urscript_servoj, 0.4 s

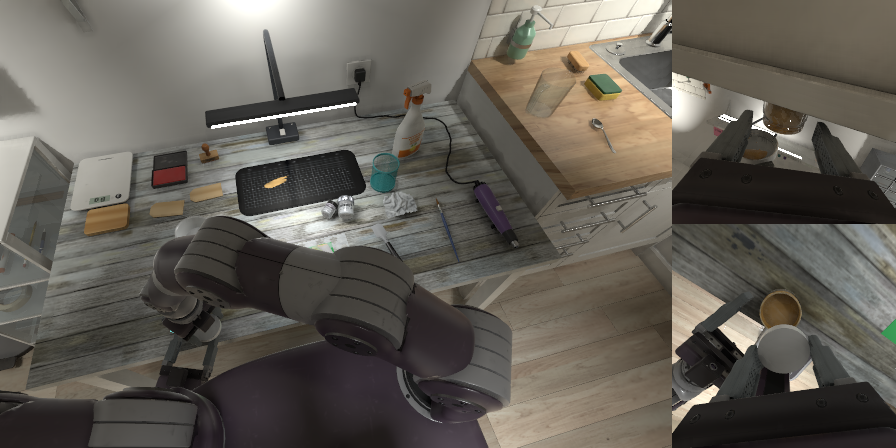R joints -59 55 25 66 0 33 -166, 306 216 84, 0 0 -100, 70 -71 0, 62. L joints 76 82 71 46 -96 -88 -19, 305 252 33, 94 -35 1, 35 94 0, 77. Torso joints 771. Camera 8 -14 873, 53 -13 -84, -24 -97 0
servoj([-1.0247, 0.9682, 0.4448, 1.1458, -0.0039, 0.5777, -2.8958]) # right
rq_move(88) # right
servoj([1.3224, 1.4266, 1.2361, 0.8111, -1.6772, -1.5428, -0.3335]) # left
rq_move(47) # left
set_torso([0.771])

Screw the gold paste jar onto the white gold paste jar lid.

servoj([-1.0049, 1.1139, 0.3636, 0.9910, 0.0011, 0.6648, -2.9534]) # right
rq_move(115) # right
servoj([1.1882, 1.5044, 1.1953, 0.7599, -1.5502, -1.5864, -0.3205]) # left
rq_move(55) # left
